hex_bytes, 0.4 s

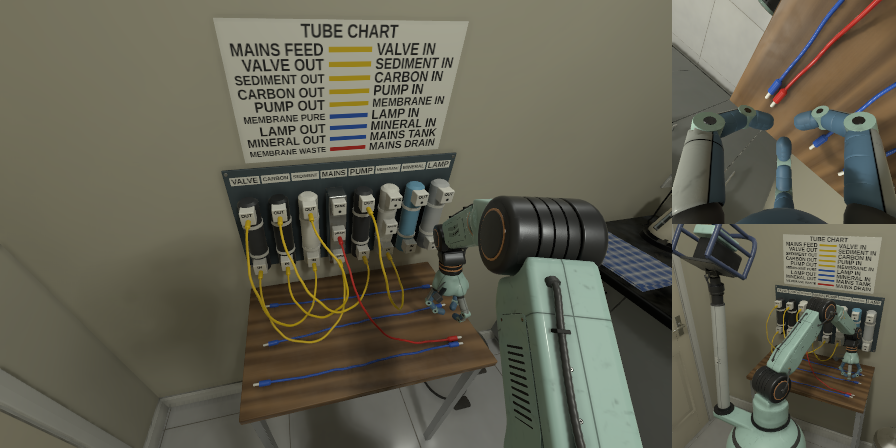R 339 655 447, 15 95 -27, -30 30 90, 26, tips 0 -21 133, 18 11 133, -18 10 132. Base. Head -8 36. Camera 1547, 0 59 81, 100 0 0

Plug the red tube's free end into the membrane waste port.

7E181A8ED85E8528C7D04800800800800800800800800800800800800800800
